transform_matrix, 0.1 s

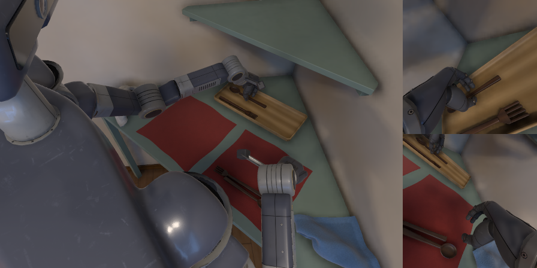R 403 -248 92, 0 0 -100, 100 -2 0, 35, tips 14 22 125, 24 72 125, 6 71 126, -10 40 66, -21 40 59. L 702 51 22, 0 0 -100, -100 1 0, 20, tips 15 -29 124, 24 -64 125, 6 -64 125, -10 -40 66, -22 -39 60. Base. Camera 30 -307 776, 42 41 -81, 65 -76 -5
right matrix: 0.016 1.000 0.003 0.403 1.000 -0.016 0.002 -0.248 0.002 0.003 -1.000 0.092; gripper: 0.035; thumb: 0.014 0.022 0.125; index: 0.024 0.072 0.125; middle: 0.006 0.071 0.126; ring: -0.010 0.040 0.066; little: -0.021 0.040 0.059
left matrix: -0.009 -1.000 0.001 0.702 -1.000 0.009 -0.002 0.051 0.002 -0.001 -1.000 0.022; gripper: 0.020; thumb: 0.015 -0.029 0.124; index: 0.024 -0.064 0.125; middle: 0.006 -0.064 0.125; ring: -0.010 -0.040 0.066; little: -0.022 -0.039 0.060
base: 0.000 0.000 0.000

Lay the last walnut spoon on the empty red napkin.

right thumb: 0.015 0.022 0.125; index: 0.023 0.072 0.125; ring: -0.010 0.040 0.065; little: -0.021 0.039 0.059
left matrix: -0.009 -1.000 0.001 0.703 -1.000 0.009 -0.002 0.051 0.002 -0.001 -1.000 0.021; gripper: 0.019; thumb: 0.015 -0.031 0.124; index: 0.024 -0.062 0.125; middle: 0.006 -0.062 0.125
